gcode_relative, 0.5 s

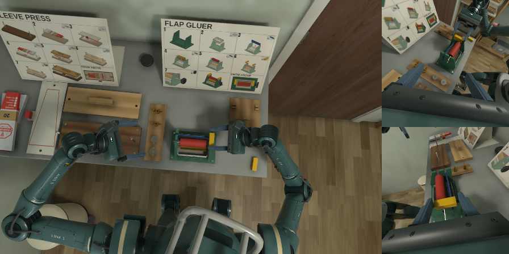R 413 -25 122, -1 83 -55, 100 1 0, 60. L 372 232 207, 27 -71 -65, -93 -36 0, 100. Base. Camera 209 44 1122, 23 1 -97, 9 -100 1

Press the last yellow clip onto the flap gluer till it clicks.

T1 G91 G1 X-3.8 Y-18.3 Z24.7 A0.0 B0.0 C-0.3 S59.7
